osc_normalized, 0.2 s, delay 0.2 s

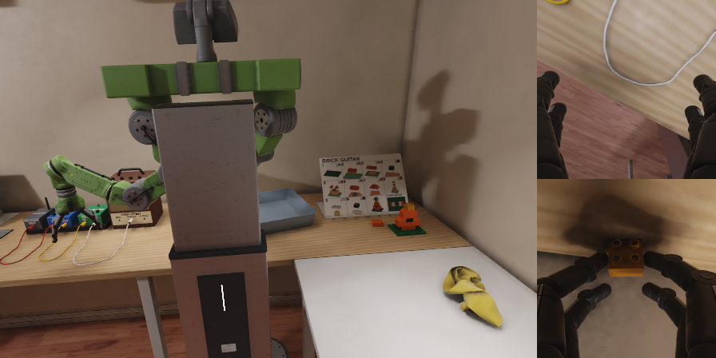R 671 169 33, 59 19 -79, -30 95 0, 32, tips 19 -25 147, 18 24 146, -18 24 147, -18 -25 147. L 155 569 135, 0 0 -100, 51 -86 0, 126, tips 18 74 147, 18 -74 147, -18 -74 147, -18 74 147. Base. Camera -912 -102 673, 94 -6 -33, -8 -100 -4

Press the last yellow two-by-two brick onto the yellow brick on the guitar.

[0.000, 0.000, 0.000, 0.000, 0.000, 0.000, 0.81, 0.000, -0.008, 0.008, 0.000, 0.032, 0.015, 0.000, 0.021, 0.010, 0.000, -0.016, 0.010, 0.000, 0.000, 0.000, 0.000, 0.000, 0.000, -1.00, 0.000, 0.000, 0.000, 0.000, 0.000, 0.000, 0.000, 0.000, 0.000, 0.000, 0.000, 0.000, 0.000, 0.000, 0.000]
